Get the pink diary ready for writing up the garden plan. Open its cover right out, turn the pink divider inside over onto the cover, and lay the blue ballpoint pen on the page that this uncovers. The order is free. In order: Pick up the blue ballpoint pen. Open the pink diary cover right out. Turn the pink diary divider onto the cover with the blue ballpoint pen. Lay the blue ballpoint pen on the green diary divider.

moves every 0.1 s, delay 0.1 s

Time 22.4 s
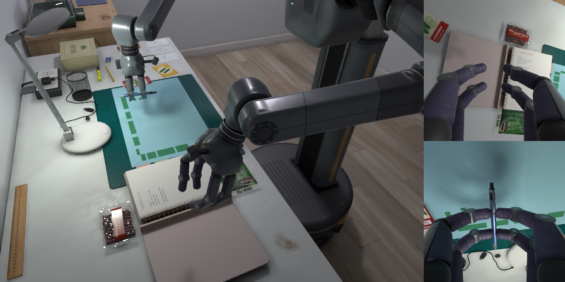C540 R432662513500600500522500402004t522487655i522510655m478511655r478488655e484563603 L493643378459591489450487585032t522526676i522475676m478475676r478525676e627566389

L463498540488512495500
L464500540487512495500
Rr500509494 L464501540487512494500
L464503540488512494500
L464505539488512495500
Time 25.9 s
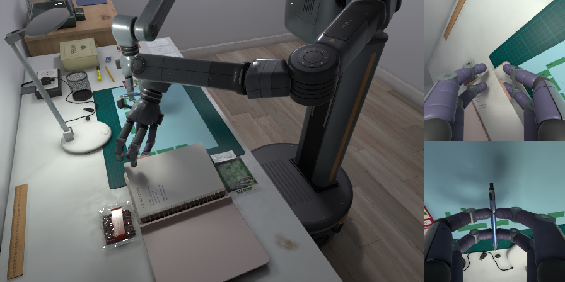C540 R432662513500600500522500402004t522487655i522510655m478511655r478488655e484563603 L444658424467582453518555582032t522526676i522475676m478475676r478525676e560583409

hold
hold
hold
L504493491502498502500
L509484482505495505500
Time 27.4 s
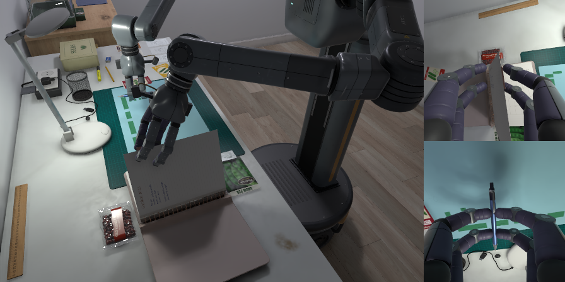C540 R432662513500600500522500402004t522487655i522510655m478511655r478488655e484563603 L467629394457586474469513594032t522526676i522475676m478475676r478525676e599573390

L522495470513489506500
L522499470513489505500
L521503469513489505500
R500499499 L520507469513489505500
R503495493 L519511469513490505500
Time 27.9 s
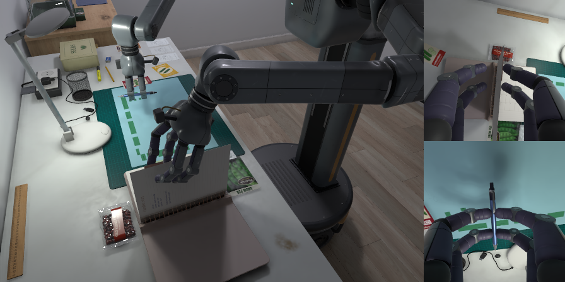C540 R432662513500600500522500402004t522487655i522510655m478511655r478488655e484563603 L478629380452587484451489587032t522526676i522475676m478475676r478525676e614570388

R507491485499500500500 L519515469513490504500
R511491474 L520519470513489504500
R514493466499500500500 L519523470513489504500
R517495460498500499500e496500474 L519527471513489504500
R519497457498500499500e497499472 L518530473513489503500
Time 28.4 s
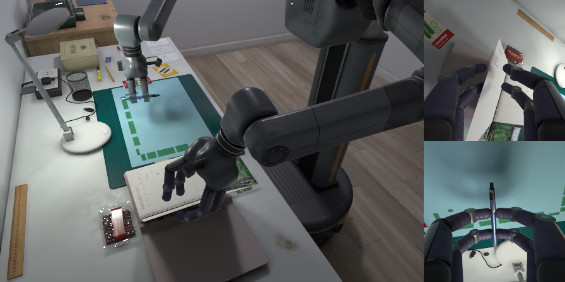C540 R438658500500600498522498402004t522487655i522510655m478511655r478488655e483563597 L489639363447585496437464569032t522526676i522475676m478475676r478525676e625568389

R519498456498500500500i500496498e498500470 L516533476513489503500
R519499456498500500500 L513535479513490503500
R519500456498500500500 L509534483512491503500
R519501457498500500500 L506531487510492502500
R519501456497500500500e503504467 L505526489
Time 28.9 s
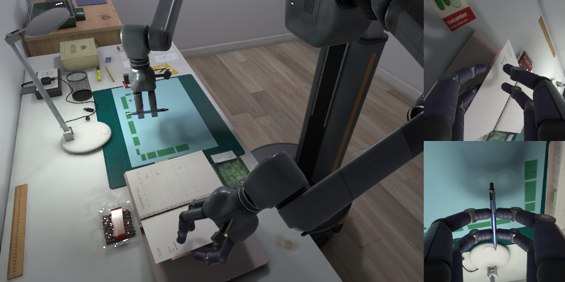C540 R449658475501600495522495403004t522487655i522510655m478511655r478488655e482564580 L496657352443582506428447544032t522526676i522475676m478475676r478525676e626572390

R519502456497500500500e505503467 L505522490
R519502457497500500500e506505464 L505517490
R519503457e509507464 L505513491500500500500
R519503456498500500500e511508462 L504507490
R519504456497500499500e514508463 L505504489e498500500
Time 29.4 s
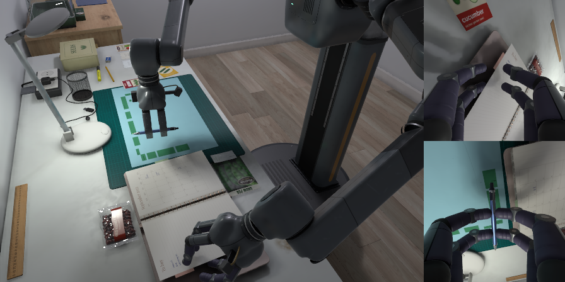C540 R460659450502600492522491403004t522487655i522510655m478511655r478488655e486567560 L498667346442581507427445541032t522526676i522475676m478475676r478525676e624577390

R519506457e517508463 L506500488
R518507458498500500500e520509461 L506496486
R517509461497500501500e520510465 L506489487
R515510465e521509469 L505479487
R511510474498500500500 L505467487
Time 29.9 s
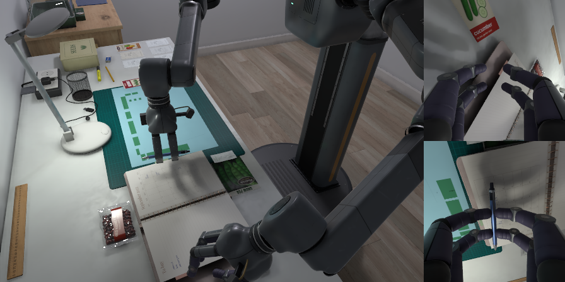C540 R470663427503599488522488403004t522487655i522510655m478511655r478488655e496572538 L502664338442581507427445541032t522526676i522475676m478475676r478525676e623577390

R507510483 L506462489
R502505492 L504473493
R501502498499500501500
hold
hold
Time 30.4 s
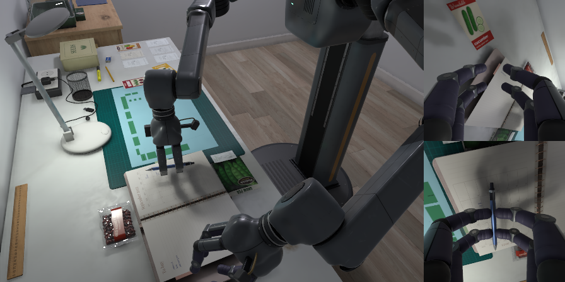C540 R473667420503599487522486403004t522487655i522510655m478511655r478488655e504576529 L504652334442582507427445541032t522526676i522475676m478475676r478525676e626572390

R500507500 L503492502t500504500i500496500m500496500r500504500
R501514500 L508483504t500512500i500488500m500487500r500512500
R501515500 L514474505t500520500i500480500m500480500r500520500
R500512501 L517469506t500524500i500475500m500475500r500525500
R500508501 L517467506t500526500i500472500m500473500r500528500
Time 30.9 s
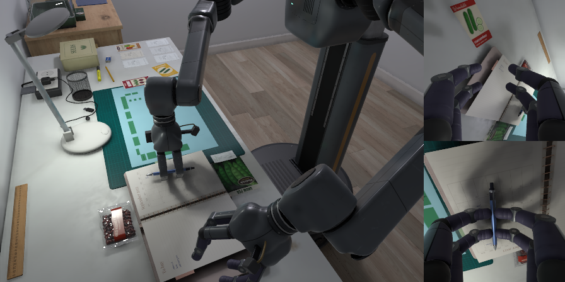C540 R473673420503599487522486403004t522487655i522510655m478511655r478488655e505578528 L508644336442582506427445541061t522541676i522461676m478461677r478539676e630568390

R500504500 L515468507t500527500i500472500m500472500r500528500
L513474506t500526499i500472499m500472499r500528499
L510481504t500526499i500473499m500472499r500527499
L505490502t500516500m500481499
Lt500508500r500510500
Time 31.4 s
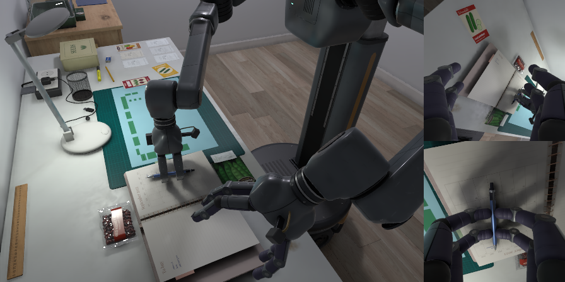C540 R473674420503599486522486403004t522487655i522510655m478511655r478488655e506580528 L515630339442581506427445541151t522585676i522415676m478414676r478585676e640557392

Lt500503500
Ri500496499 Lt500501500
hold
Rt500501499i500498499m500497498r500504497
Rt500500499i500500499m500499500r500501500
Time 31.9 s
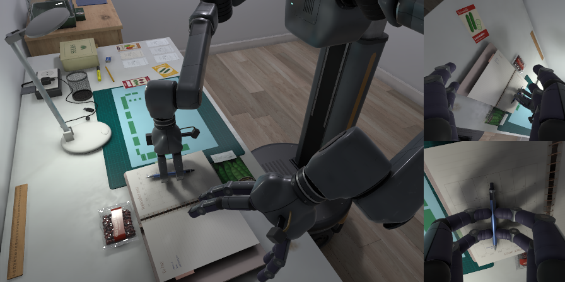C540 R473674420503599486522486403004t522487655i522510656m478511655r478488655e506580528 L515630339442581507427445541152t522588676i522413676m478412676r478588676e640557392

Rt500498500i500502500m500501500r500499500
Rt500497500i500503500m500503500r500497500
Rt500496501i500504500m500505500r500496500
Rt500493500i500510500m500509500r500492500
Rt500494500m500508500
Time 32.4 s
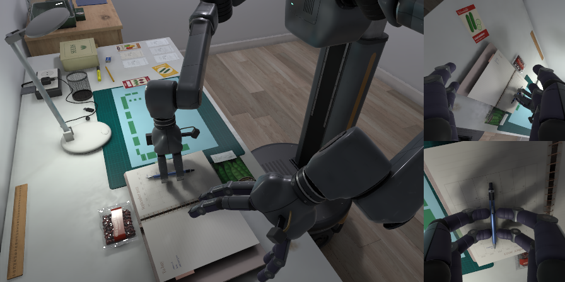C540 R473674420503599486522486403011t522484655i522513656m478514655r478485655e506580528 L515630339442581507427445541152t522587676i522413676m478412676r478588676e640557392

Rt500496500
Rt500499501
Rm500501501
R500499501
R500498501
R500498500
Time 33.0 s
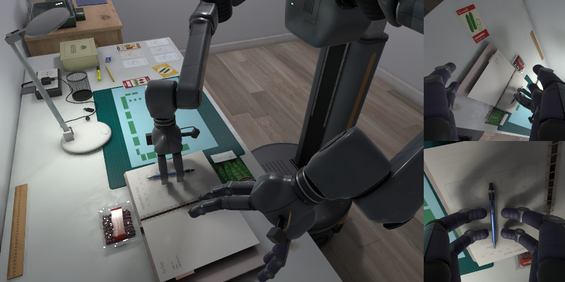C540 R473674420503599486522486403024t522479656i522521656m478521656r478479655e506580528 L515630339442581507427445541152t522587676i522413676m478412676r478588676e640557392

R500497500
R500495500
R500492500
R500487501t500492500i500508500m500508500r500491501
R499482504t500486504i500516508m500517507r500483508e490488507
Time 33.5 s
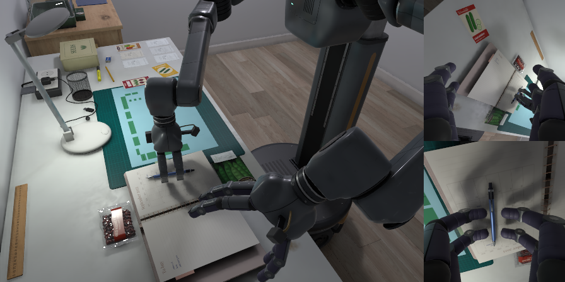C540 R473671420503599486522486403024t522479656i522522656m478521656r478479655e504578529 L515630339442581507427445541152t522587676i522413676m478412676r478588676e640557392

R499476510t500483513i500519518m500519518r500480518e483483516
R499468517t500476519i500526518m500526518r500475518e477480526
R498466526t500475515i500527512m500526512r500474512
R498469532t500473507i500529504m500528504r500472504
R498473536t500473501i500528501m500528501r500471501
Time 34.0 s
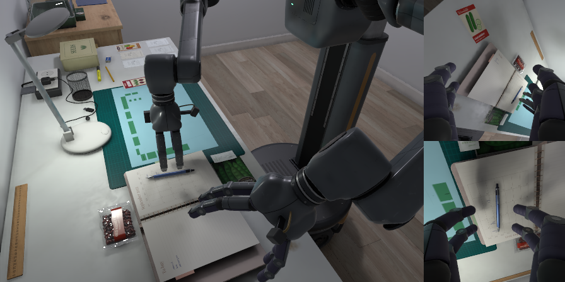C540 R472657427502599486522486403083t522450674i522552675m478551675r478449675e495569540 L515630339442581507427445541152t522587676i522413676m478412676r478588676e640557392

R497476537t500472500i500526500m500527500r500473500e482484541
R497479537i500518500m500519500r500481500e485486537
R498483535t500490500e489489535
R498487531t500496500i500503500m500502500e492491530
R498490524
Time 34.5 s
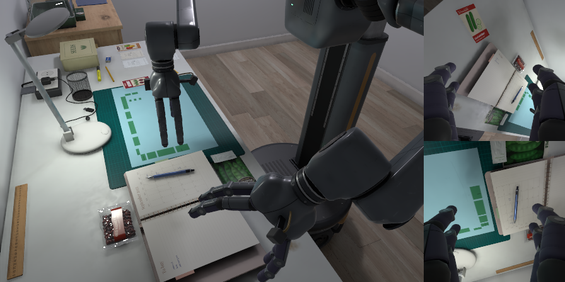C540 R471645447502599486522486403151t522414676i522587676m478588676r478412676e485562562 L515630339443582507427445541152t522587676i522413676m478412676r478588676e640557392

R499496516
hold
R500500501
hold
hold
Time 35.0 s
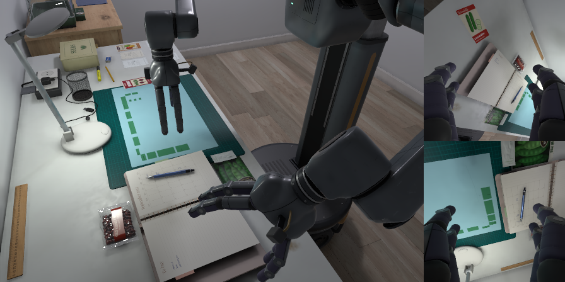C540 R470642454503599486522486403151t522412676i522588676m478587676r478412676e483559570 L515630339442581507427445541152t522587676i522413676m478412676r478588676e640557392

hold
hold
hold
hold
hold
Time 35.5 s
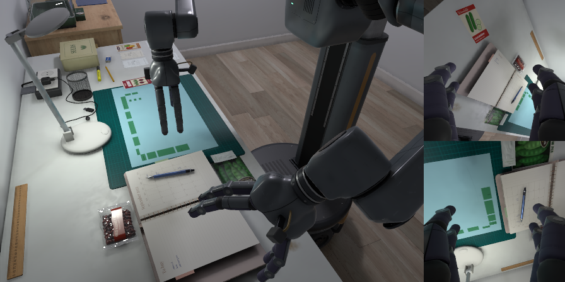C540 R470642454503599486522486403151t522412676i522588676m478587676r478412676e483559569 L515630339442581507427445541152t522587676i522413676m478412676r478588676e640557392

hold
hold
hold
hold
hold
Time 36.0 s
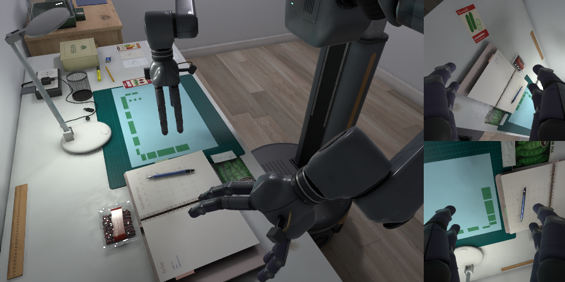C540 R470642454503599486522486403151t522412676i522588676m478587676r478412676e483559569 L515630339442581507427445541152t522587676i522413676m478412676r478588676e640557392

done
